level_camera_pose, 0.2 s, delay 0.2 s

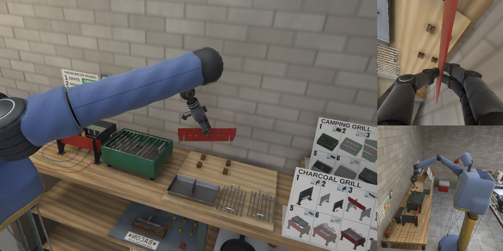R 139 705 1242, 46 88 9, -8 -6 99, 0, tips 0 -11 176, 15 8 178, -15 9 177. Base. Camera 932, 3 48 88, 100 -5 0
R535676561546588509492494599000t500500500i500500500m500500500 B500500500

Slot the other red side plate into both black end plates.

R512664558539588525456494589000t500521489i500482491m500484492
